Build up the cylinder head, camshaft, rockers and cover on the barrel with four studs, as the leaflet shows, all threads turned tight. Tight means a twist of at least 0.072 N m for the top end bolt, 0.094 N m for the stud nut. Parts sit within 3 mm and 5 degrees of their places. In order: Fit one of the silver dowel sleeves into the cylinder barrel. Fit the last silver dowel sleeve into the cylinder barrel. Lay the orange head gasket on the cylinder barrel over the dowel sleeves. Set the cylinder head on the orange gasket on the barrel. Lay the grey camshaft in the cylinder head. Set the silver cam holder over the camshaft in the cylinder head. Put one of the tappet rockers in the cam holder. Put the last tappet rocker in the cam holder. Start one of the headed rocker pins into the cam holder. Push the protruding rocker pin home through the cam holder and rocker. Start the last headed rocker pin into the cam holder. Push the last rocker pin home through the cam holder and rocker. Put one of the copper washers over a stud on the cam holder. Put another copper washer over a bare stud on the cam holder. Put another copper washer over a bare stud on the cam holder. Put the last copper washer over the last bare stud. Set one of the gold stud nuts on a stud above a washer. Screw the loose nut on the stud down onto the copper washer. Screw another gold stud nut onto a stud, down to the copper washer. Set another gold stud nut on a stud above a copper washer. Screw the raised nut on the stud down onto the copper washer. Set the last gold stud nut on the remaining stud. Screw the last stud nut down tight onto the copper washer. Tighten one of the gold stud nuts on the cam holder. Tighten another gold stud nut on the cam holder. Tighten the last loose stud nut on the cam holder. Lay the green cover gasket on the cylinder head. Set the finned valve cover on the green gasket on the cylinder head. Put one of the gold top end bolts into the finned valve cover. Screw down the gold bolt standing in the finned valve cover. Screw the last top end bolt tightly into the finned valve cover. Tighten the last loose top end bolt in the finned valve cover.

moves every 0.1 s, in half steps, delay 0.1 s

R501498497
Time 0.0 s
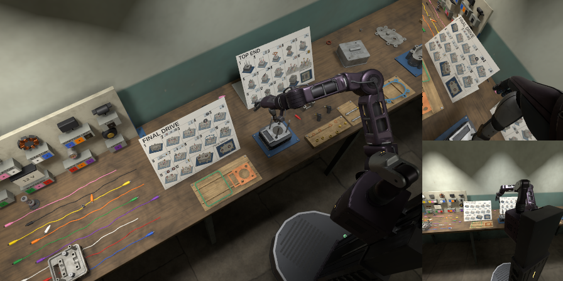C562 R544773427500600500421500562081t513490603i518589604m503590605r489590602l476588586e629728428

Rm500499500
Ri498500500m500484499r500491501l500498501
Ri496500500m500463488r500464495l502480506
R498500496i496500500m501453468r502446473l505455497
Ri497500500m502464463r502456456l506448473
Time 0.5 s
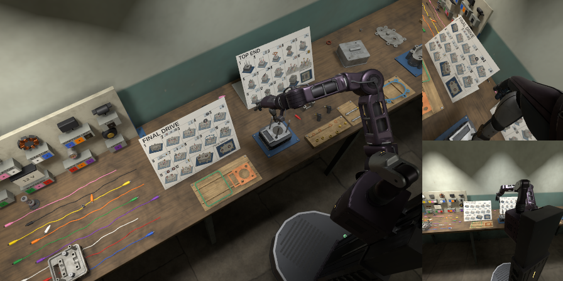C562 R544773427500600500421500562074t513490603i515589604m503563600r489566601l477576590e629728428

Rm502484473l504466460
Rm501496488
Rm500498494l500500488
Rm500499496r500500498l501500497
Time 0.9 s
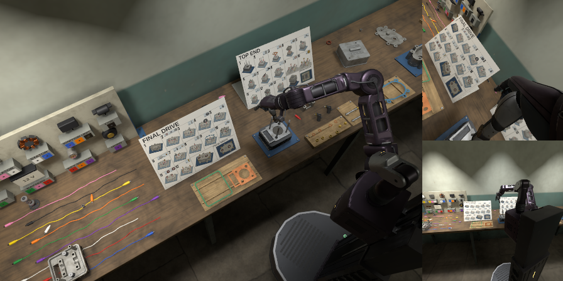C562 R544773426500600500421500562061t513489603i513589604m505537566r491533560l482532553e629728428

R501496497m500500497r500500498l501500498
R501486497e503488501
R501474497r500500498l500500499e501476502
R501464497l500500499e500464500
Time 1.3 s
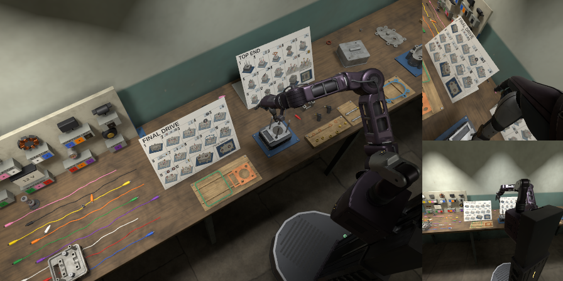C562 R544771427500600500421500562061t513489603i513589604m505537563r491533558l483532551e629727428

R500456496e500460500
R498446496l500501499e501456497
R499452498r500501499e502458499
R501458497e501460502
